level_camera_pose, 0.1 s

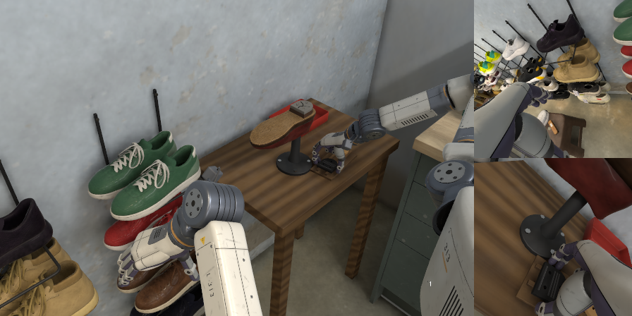R 286 891 1088, -3 100 0, -76 -2 65, 63, tips 15 8 125, 24 85 125, 6 86 126, -10 41 62, -22 40 56. L -141 649 488, 0 100 0, 99 0 -12, 96, tips 15 12 123, 21 -106 124, 4 -106 125, -13 -107 122, -28 -104 102. Base. Camera 917, -1 62 78, 100 1 0
R571723522497600500424498565063t500500500i500500500m500500500r500500500l500500500 L465662372500600500599500488096t500500500i500500500m500500500r500500500l500500500 B500500500

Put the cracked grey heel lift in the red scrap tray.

R571723522497600500424498565062t500501500r500500503l500500502
